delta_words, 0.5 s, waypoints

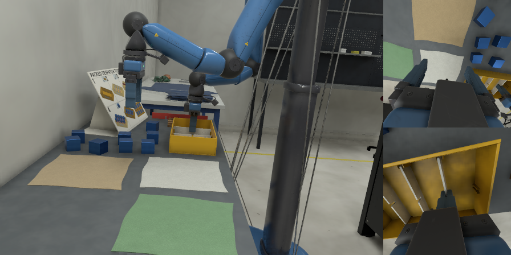R 30 352 1358, -2 100 0, -1 0 100, 3. L -166 172 960, 0 100 0, 0 0 100, 94. Base. Camera 1193, 2 25 97, 100 -7 0

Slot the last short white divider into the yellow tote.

R down 11 close 3 L right 0 B500500500
